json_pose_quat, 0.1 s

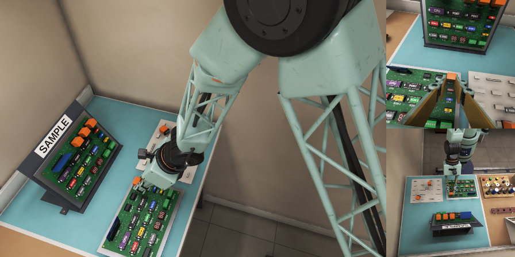R 706 -221 50, 51 0 -86, 1 -100 0, 26. Camera 388 162 907, 20 -60 -77, -95 -31 -1
{"arm": {"position": [0.706, -0.221, 0.050], "rotation": [0.001, -0.965, -0.004, -0.263], "gripper": 0.026}}

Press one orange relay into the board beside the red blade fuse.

{"arm": {"position": [0.707, -0.221, 0.042], "rotation": [0.001, -0.967, -0.004, -0.257], "gripper": 0.017}}
